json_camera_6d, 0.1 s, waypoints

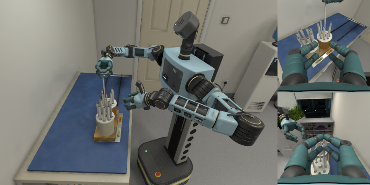R -191 -100 917, 1 69 -72, -100 -3 -4, 0, tips 18 -6 131, 19 7 131, -19 10 132, -19 -9 131. L -50 40 851, -68 7 73, 65 -41 64, 27, tips 19 21 131, 19 -22 131, -19 -22 131, -19 22 131. Base. Camera 795, 7 -81 -58
{"right": {"position": [-0.191, -0.100, 0.917], "rotation": [0.053, -0.721, -0.691, -0.999, -0.034, -0.041], "gripper": 0.000, "thumb": [0.018, -0.006, 0.131], "index": [0.019, 0.007, 0.131], "middle": [-0.019, 0.010, 0.132], "ring": [-0.019, -0.009, 0.131]}, "left": {"position": [-0.050, 0.040, 0.851], "rotation": [-0.341, -0.910, -0.234, 0.647, -0.408, 0.643], "gripper": 0.027, "thumb": [0.019, 0.021, 0.131], "index": [0.019, -0.022, 0.131], "middle": [-0.019, -0.022, 0.131], "ring": [-0.019, 0.022, 0.131]}, "base": [0.000, 0.000, 0.000]}

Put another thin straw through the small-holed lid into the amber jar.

{"right": {"position": [-0.196, -0.053, 0.953], "rotation": [0.062, -0.720, -0.692, -0.998, -0.049, -0.039], "gripper": 0.000, "thumb": [0.018, -0.004, 0.130], "index": [0.019, 0.004, 0.130], "middle": [-0.019, 0.005, 0.130], "ring": [-0.019, -0.005, 0.130]}, "left": {"position": [-0.051, 0.039, 0.851], "rotation": [-0.353, -0.907, -0.228, 0.643, -0.412, 0.646], "gripper": 0.027, "thumb": [0.019, 0.021, 0.131], "index": [0.019, -0.023, 0.131], "middle": [-0.019, -0.022, 0.131], "ring": [-0.019, 0.022, 0.131]}, "base": [0.000, 0.001, 0.000]}
